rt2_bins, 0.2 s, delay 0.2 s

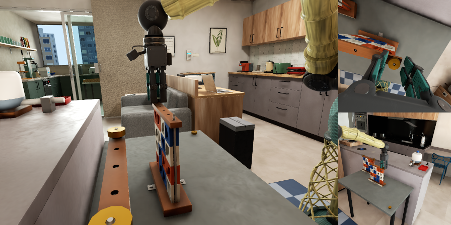R 841 -411 256, 0 0 -100, -34 -94 0, 42. Base. Camera 1145 106 350, -55 -80 -24, -82 57 -3

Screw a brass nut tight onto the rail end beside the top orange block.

0 128 128 128 130 129 218 158 128 128 128
